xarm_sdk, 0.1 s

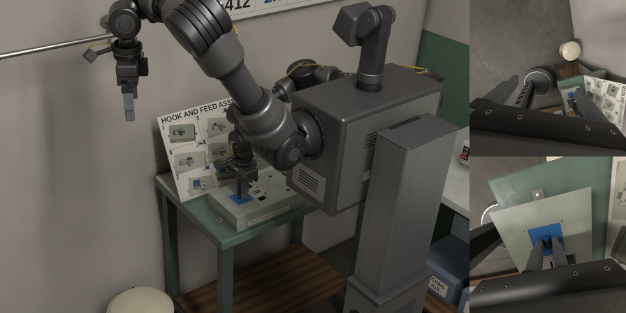R 447 79 67, 0 0 -100, 100 -2 0, 18. L 344 495 548, 0 0 -100, 86 -51 0, 110. Base. Camera -824 1043 1169, 69 -51 -52, -58 -81 2
right.set_servo_cartesian([446.9, 79.0, 66.6, 179.9, 0.0, 88.9])
right.set_gripper_position(138)
left.set_servo_cartesian([344.3, 495.0, 547.6, -179.8, 0.1, 59.6])
left.set_gripper_position(850)
base.move(0.0, 0.0, 0.0)

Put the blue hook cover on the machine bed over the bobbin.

right.set_servo_cartesian([447.1, 78.2, 80.4, 179.9, -0.1, 88.9])
left.set_servo_cartesian([344.4, 495.0, 547.5, -179.8, 0.1, 59.6])
